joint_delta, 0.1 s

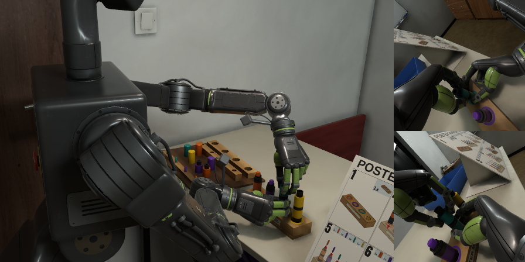R joints 37 -12 -80 64 138 99 -2, 525 85 822, 94 21 -28, 21 -98 0, 17, tips 15 30 124, 24 62 125, 7 62 125, -10 43 56, -22 41 51. L joints 71 29 -73 70 104 -73 -64, 531 89 866, 0 0 -100, 12 99 0, 17, tips 16 -31 125, 24 -62 125, 6 -64 125, -10 -42 56, -22 -42 51. Torso joints 392. Base. Camera -63 -747 1405, 35 87 -36, 93 -37 2

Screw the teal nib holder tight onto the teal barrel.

R500500500501500500499485t502530488i498486495m499483492r500500500l501500501 L532385498300534307191486t501483495i499507498m500509496r500498499l500500500 B500500500
